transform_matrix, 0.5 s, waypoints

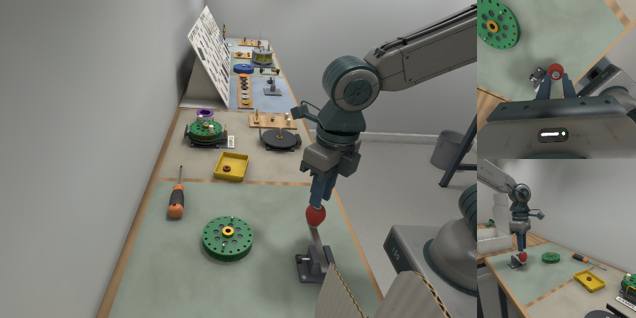R 432 -2 979, -1 0 -100, -75 -66 0, 22. Camera 615 439 1348, -4 -83 -55, -100 1 6
matrix: 0.663 -0.748 -0.006 0.432 -0.748 -0.663 0.004 -0.002 -0.007 0.002 -1.000 0.979; gripper: 0.022

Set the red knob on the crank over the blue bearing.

matrix: 0.662 -0.749 -0.006 0.432 -0.749 -0.662 0.004 0.000 -0.007 0.002 -1.000 0.951
